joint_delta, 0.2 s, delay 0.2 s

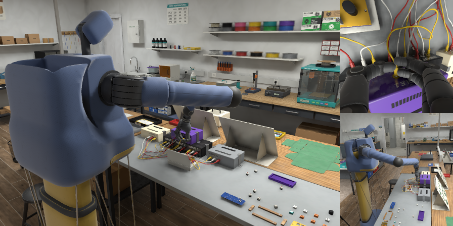R joints 80 30 -99 92 -58 -6 73, 813 -16 108, 10 30 -95, 21 93 31, 0, tips 0 -13 158, 15 3 160, -15 13 161. Torso joints 904. Base. Camera -710 -1027 890, 77 56 -30, 59 -81 -1

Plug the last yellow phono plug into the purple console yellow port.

R500500500501500499502517t500493501i500516501m500505500 B500500500
